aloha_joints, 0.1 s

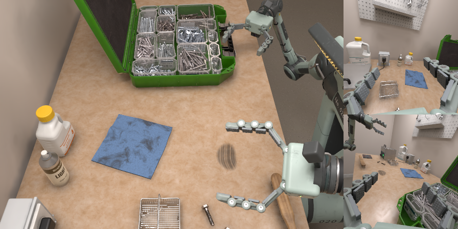R joints -3 44 56 133 -58 79 -23, 377 -277 1010, 56 82 -10, 83 -56 2, 116. L joints 70 67 -9 131 71 -80 -120, 503 265 1176, 95 -26 -15, -19 -90 39, 116. Torso joints 217. Camera 568 570 1669, 4 -65 -76, -100 -1 -5
[1.223, 1.164, -0.158, 2.280, 1.238, -1.403, -2.095, 1.00, -0.045, 0.761, 0.979, 2.314, -1.006, 1.383, -0.393, 1.00, 0.217]

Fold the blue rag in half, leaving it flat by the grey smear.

[1.223, 1.164, -0.158, 2.280, 1.238, -1.403, -2.095, 0.97, -0.045, 0.761, 0.979, 2.314, -1.006, 1.383, -0.393, 0.97, 0.217]
